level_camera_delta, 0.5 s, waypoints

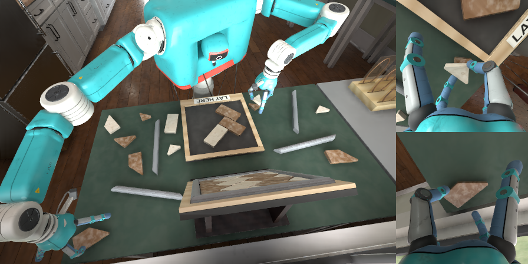R -373 570 61, 1 100 -1, 56 -1 -83, 63, tips 0 -39 123, 90 0 114, 0 38 123, -96 0 108. L 236 562 587, -17 99 1, -98 -17 5, 30, tips 0 21 124, 83 0 118, 0 -22 124, -82 0 118. Base. Camera 629, -4 81 59, 100 5 0

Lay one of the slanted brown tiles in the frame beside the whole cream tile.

R500500500500500500501t500500500i504500496m500501500r500500500 L411509487499480508485t500493498i500500500m500510497r500500500 B500500500
